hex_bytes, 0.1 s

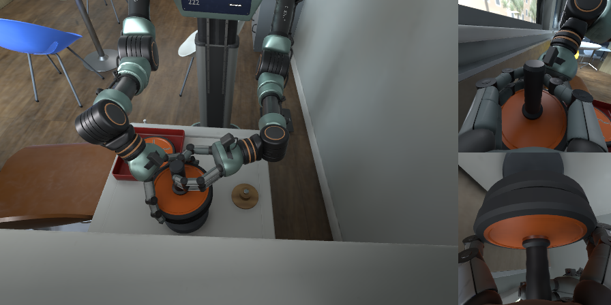R -94 524 248, 56 81 -20, 35 0 94, 126, tips 0 -84 139, 12 85 139, -12 86 139. L -85 436 249, -94 7 -33, -34 0 94, 23, tips 0 20 144, 12 -20 146, -12 -21 146. Base. Camera 677, 5 82 57, 100 -7 0

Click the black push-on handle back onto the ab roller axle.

7FF8047FC800800800000800800800800800800800800800809803802800800800EF5800800800800800800800800800800800800
